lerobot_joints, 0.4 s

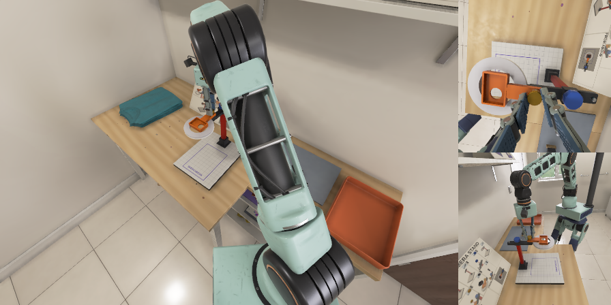R joints -29 42 -22 68 16 73 116, 609 168 295, 0 1 -100, 94 -33 0, 25. Torso joints 382. Base. Camera -4 130 753, 63 -4 -78, -6 -100 0
{"j1.pos": -28.6, "j2.pos": 41.9, "j3.pos": -22.3, "j4.pos": 67.7, "j5.pos": 15.7, "j6.pos": 73.2, "j7.pos": 116.2, "grip.pos": 18, "t1.pos": 381.8, "forward.pos": 0.0, "left.pos": 0.0, "turn_left.pos": 0.0}

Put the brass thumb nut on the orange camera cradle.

{"j1.pos": -32.0, "j2.pos": 43.0, "j3.pos": -28.8, "j4.pos": 67.7, "j5.pos": 20.4, "j6.pos": 74.1, "j7.pos": 145.9, "grip.pos": 30, "t1.pos": 381.8, "forward.pos": -0.1, "left.pos": 0.2, "turn_left.pos": 0.0}
